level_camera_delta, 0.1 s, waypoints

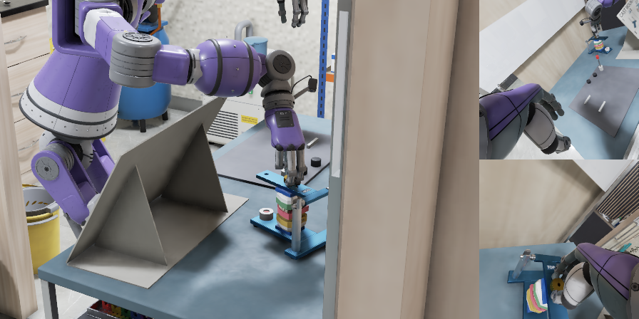R 103 662 1430, 1 100 0, 16 0 -99, 17, tips 12 31 123, 25 61 125, 6 64 124, -10 43 56. L 139 506 2128, 0 100 0, -59 0 81, 39, tips 15 -20 124, 24 -73 125, 7 -74 126, -10 -41 66. Base. Camera 798, 0 40 92, 100 0 0

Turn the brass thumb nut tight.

R498501499500500500486t511521493i497490496m500491496r500500500 L501499500500500500501t500500501i500499500m499499500r500500499 B500500500
